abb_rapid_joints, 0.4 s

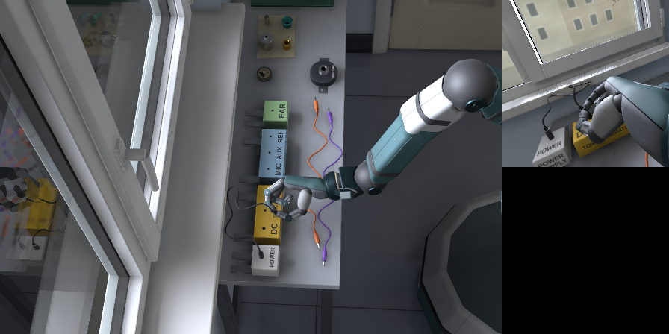R joints -19 39 119 -56 66, 652 247 80, 51 76 -40, 86 -47 20, 0, tips 17 37 105, 19 55 107, 7 45 63. Torso joints 478. Camera 399 1032 1766, 17 -46 -87, -97 -22 -7
MoveAbsJ [-19.4,38.9,118.6,-55.9,65.8], vmax, fine, tool0;
g_MoveTo 0.0;
Set_thumb [17.4,36.5,105.3];
Set_index [18.7,55.4,107.3];
Set_middle [6.7,44.9,63.0];
Set_torso [478.1];

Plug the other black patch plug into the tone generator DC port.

MoveAbsJ [-20.9,47.6,111.0,-64.2,78.7], vmax, fine, tool0;
Set_thumb [19.6,49.4,98.9];
Set_index [21.6,42.5,99.3];
Set_middle [6.7,44.9,62.9];
